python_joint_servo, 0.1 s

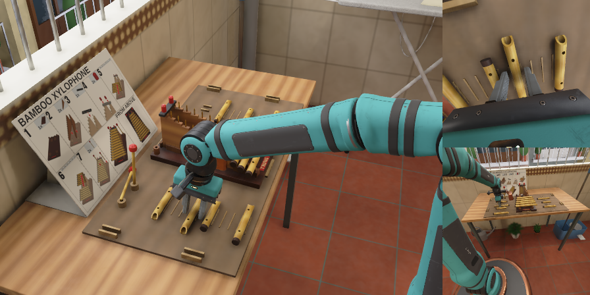R joints 22 0 116 2 55 79, 610 -219 806, 14 -3 -99, 97 -20 14, 32. Camera 432 609 1646, 10 -79 -60, -99 -13 0
arm.servo_j([0.389, 0.003, 2.032, 0.029, 0.965, 1.375])
arm.gripper.move(0.032)

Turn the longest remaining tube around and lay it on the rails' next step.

arm.servo_j([0.390, 0.005, 2.029, 0.030, 0.967, 1.374])
arm.gripper.move(0.000)
